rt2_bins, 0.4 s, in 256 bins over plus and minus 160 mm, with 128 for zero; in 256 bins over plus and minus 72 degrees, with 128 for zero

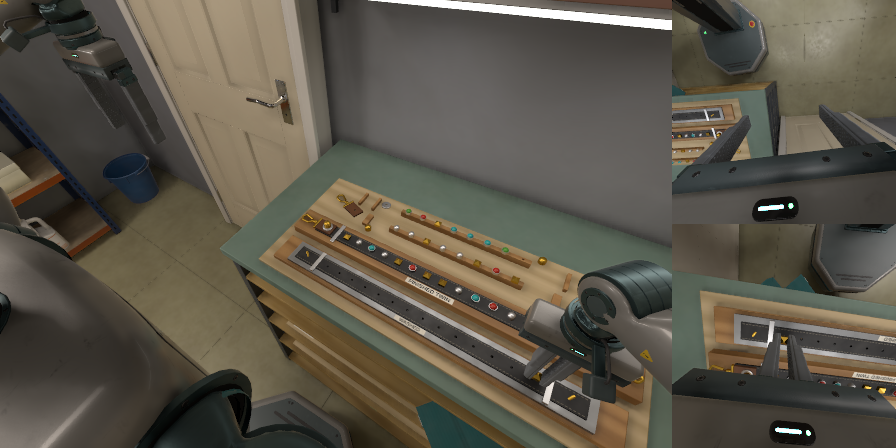R 422 -447 61, 0 0 -100, 7 100 0, 13. L 402 397 334, 0 0 -100, 0 100 0, 128. Base. Camera 118 -285 666, 54 39 -74, 51 -86 -8

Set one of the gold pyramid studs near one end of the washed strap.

0 128 128 120 128 128 128 255 128 128 128 128 128 128 0 128 128 128
